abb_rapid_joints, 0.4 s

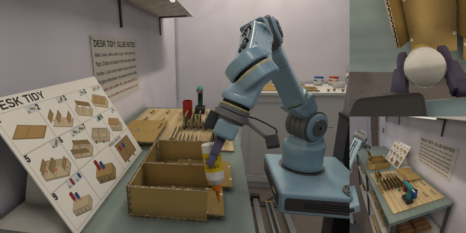R joints -32 34 46 87 -68 66 75, 398 504 985, 38 20 -90, 3 -98 -21, 37. Torso joints 405. Base. Camera 381 976 1205, 18 -95 -26, -98 -18 -3
MoveAbsJ [-31.5,34.4,46.0,86.5,-68.4,66.4,75.0], vmax, fine, tool0;
g_MoveTo 37.0;
Set_torso [404.7];
Set_base [0.0,0.0,0.0];

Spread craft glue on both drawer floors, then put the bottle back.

MoveAbsJ [-33.4,35.1,44.8,86.6,-69.3,67.9,75.1], vmax, fine, tool0;
g_MoveTo 32.8;
Set_base [0.0,-0.1,0.0];
